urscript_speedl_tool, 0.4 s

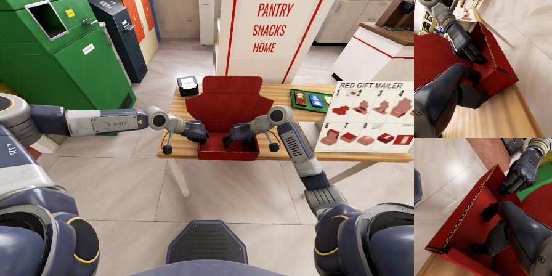R 133 526 372, -1 98 21, -100 -1 -2, 64, tips 15 8 124, 23 90 125, 6 85 125, -10 40 65, -21 39 60. L -34 502 374, 9 96 27, -99 11 -6, 5, tips 14 -39 123, 24 -58 125, 6 -60 125, -10 -43 56, -22 -42 51. Base. Head 0 52. Camera 1344, 0 79 61, 100 0 0

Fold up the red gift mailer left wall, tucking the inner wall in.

speedl(in_tool([-0.052, 0.081, 0.011, 0.01, -0.01, 0.04]), a=5) # right
rq_move(92) # right
set_thumb([0.000, 0.000, 0.000]) # right
set_index([0.000, -0.009, 0.001]) # right
set_middle([0.000, 0.000, 0.000]) # right
set_ring([0.000, 0.000, 0.000]) # right
set_little([0.000, 0.000, 0.000]) # right
speedl(in_tool([-0.066, 0.083, 0.008, 0.00, 0.01, 0.05]), a=5) # left
rq_move(254) # left
set_thumb([0.000, 0.004, 0.000]) # left
set_index([0.000, 0.000, 0.000]) # left
set_middle([0.000, 0.000, 0.000]) # left
set_ring([0.000, 0.000, 0.000]) # left
set_little([0.000, 0.000, 0.000]) # left
set_base([0.000, 0.000, 0.000])
set_head([0.00, 0.00])
